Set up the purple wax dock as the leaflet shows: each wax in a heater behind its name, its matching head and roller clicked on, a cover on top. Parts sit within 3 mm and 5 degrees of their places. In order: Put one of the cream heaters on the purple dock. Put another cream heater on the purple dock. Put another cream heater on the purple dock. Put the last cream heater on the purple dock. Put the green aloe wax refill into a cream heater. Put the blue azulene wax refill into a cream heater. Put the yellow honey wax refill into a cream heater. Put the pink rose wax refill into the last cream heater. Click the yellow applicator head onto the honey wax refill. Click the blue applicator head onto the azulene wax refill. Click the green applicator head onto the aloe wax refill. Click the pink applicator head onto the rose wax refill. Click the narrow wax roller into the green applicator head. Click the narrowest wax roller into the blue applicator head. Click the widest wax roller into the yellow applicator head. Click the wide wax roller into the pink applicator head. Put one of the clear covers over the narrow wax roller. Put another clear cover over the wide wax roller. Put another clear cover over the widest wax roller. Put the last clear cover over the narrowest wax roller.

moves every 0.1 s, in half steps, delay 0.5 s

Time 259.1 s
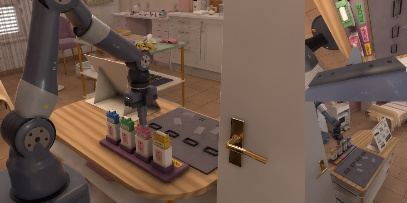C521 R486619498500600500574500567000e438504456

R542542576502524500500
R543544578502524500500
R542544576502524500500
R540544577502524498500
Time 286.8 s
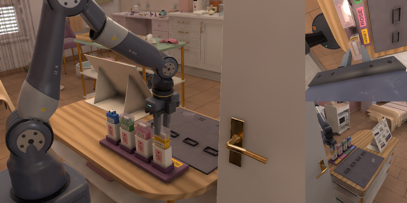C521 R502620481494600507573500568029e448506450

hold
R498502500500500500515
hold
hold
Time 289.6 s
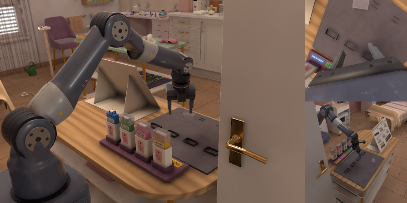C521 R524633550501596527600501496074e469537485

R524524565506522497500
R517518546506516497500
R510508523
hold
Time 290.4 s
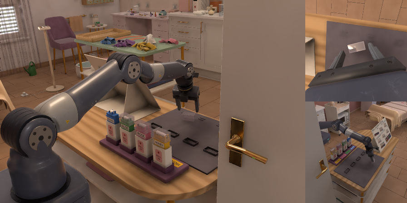C521 R535646582514594532591500459074e473571501

hold
R499496496
hold
hold
hold
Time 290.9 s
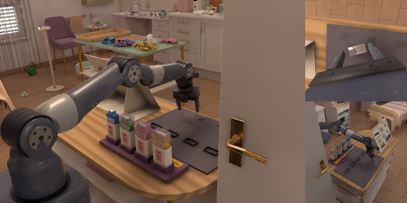C521 R536646582514594532591500459074e473570501

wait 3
R500512498500502500500
R500528498
R500534498
R500530498
R500516498
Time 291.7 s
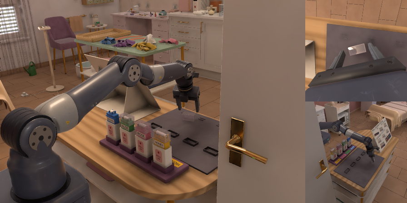C521 R536646582514594532591500459074e473570501

hold
hold
R498498498500500500460
R498498498500500500460
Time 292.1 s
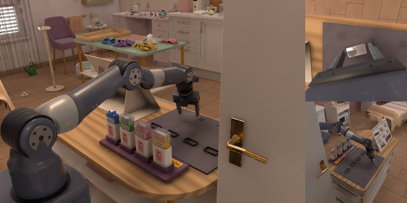C521 R536653582514594532591500459074e473574502

R500498498500500500460
R500498498500500500460
R499498496500500500490
R499498496500500500490
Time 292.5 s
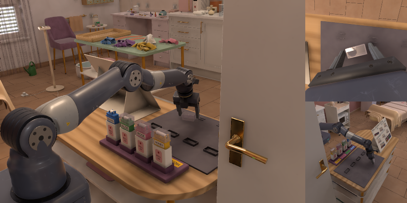C521 R536653582514594532591500459073e473574502

R497496496500500500490
R484486490500502500500
R469472481502504500500
R448458468500508500500
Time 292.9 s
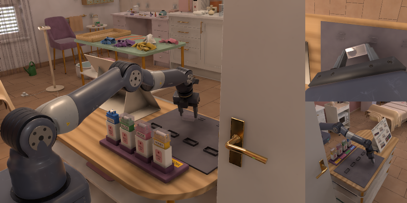C521 R536653582514594532591500459057e473574502

R430456454500510500500
R421456450500510500500
R417456446498512500500
R417456446498512500500
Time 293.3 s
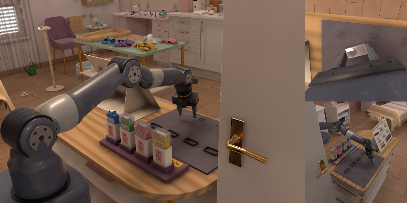C521 R532650580515594532590500457057e471565501

R417454446498512502500
R419454446498512502500
R419456448498510500500
R419456448498512500500
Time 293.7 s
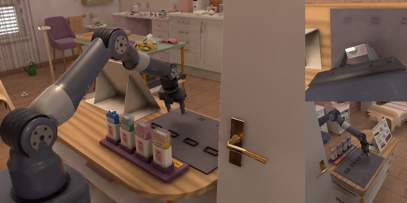C521 R516641570518593531586500450057e461540495

R417456448500512502500
R417454446500512502500
R419454448498512500500
R419456448498512500500
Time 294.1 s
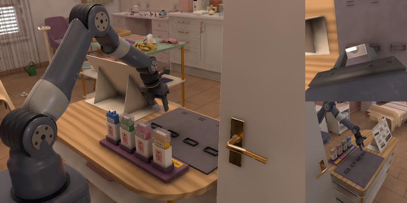C521 R498631559521593529582500442057e449522487

R419456448498512502500
R417462446500512502500
R419470448500512500500
R435486458498510500500
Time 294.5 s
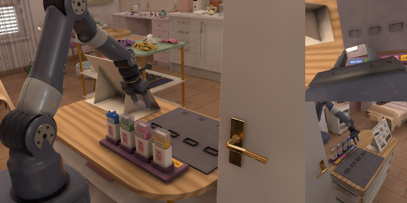C521 R480621548523593527576500435057e436510475

R453500471498506502500
R477504485
R493502495500502500500
R500500498
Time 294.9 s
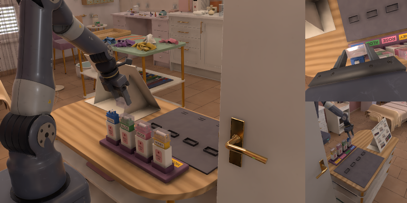C521 R462613536526593525570500428057e424502461

hold
hold
hold
R502500500
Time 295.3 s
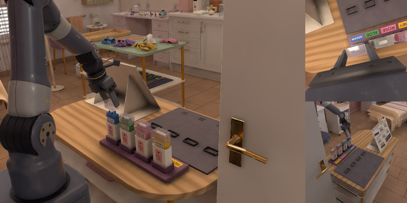C521 R455613532526594524567500426057e421501458

hold
R502500500
hold
hold
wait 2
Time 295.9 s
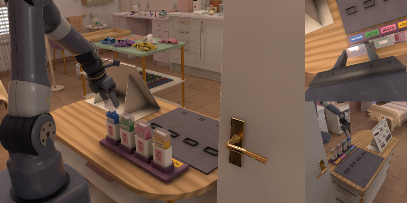C521 R455613533526594524567500426057e421501458

hold
R500508500500498500500
R500516500
R502520498
R502518498
R500520498
R500520498
R500518500
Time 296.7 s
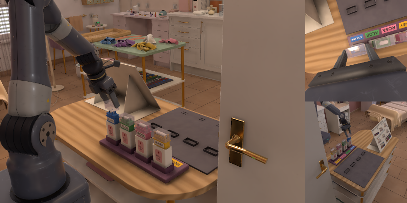C521 R455614533526594524568500427057e421501459

R500516500
R500510498
hold
R502504498
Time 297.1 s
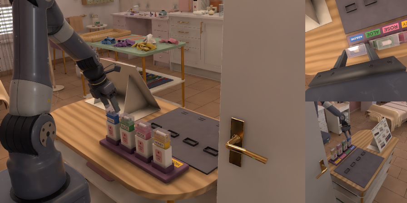C521 R455619533526594524568500427057e423503463

hold
R502504498500500500515
hold
hold
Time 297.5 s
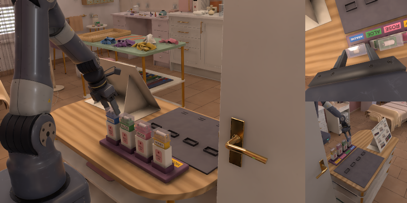C521 R455621533526594524568500427057e423503465

hold
R500496498
R500480498
R500462498498500502500
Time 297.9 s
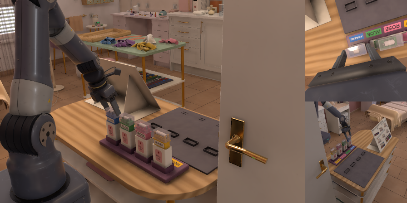C521 R455622533526594524568500427072e423503465

R501442494493500507500
R499428484488500512500
R500436460485500519500
R502450437481500521500
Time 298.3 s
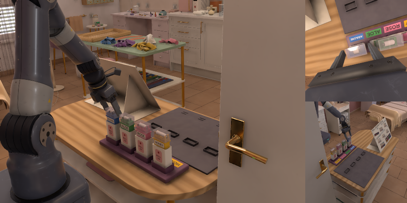C521 R455620533526594524568500427072e423503464

R504462424479498522500
R504472422479498522500
R504482437484500517500
R503490457490502512500
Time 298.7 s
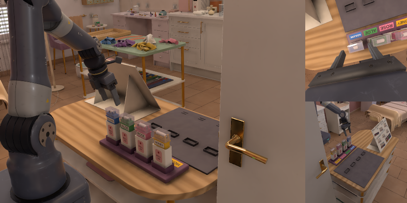C521 R455607529518597516568500427072e421500454

R502494475
R501498492496500503500
hold
hold
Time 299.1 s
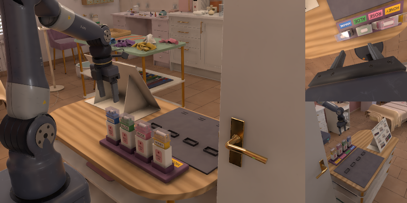C521 R456600514503600503569500427072e420499447

hold
hold
hold
hold
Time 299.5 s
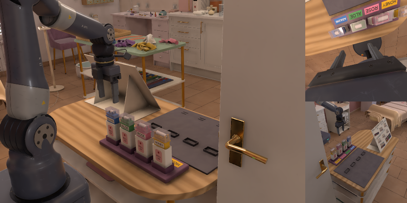C521 R456599511500600500568500427072e420498446

hold
hold
hold
hold
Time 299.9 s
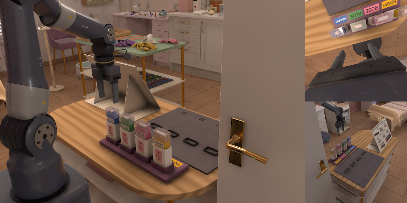C521 R456599511500600500568500427072e420499446

hold
hold
hold
hold
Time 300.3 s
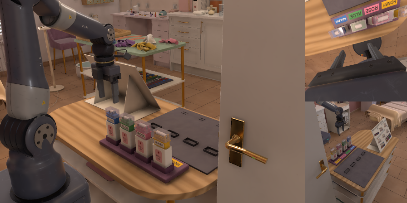C521 R456599511500600500568500427072e420499446

done
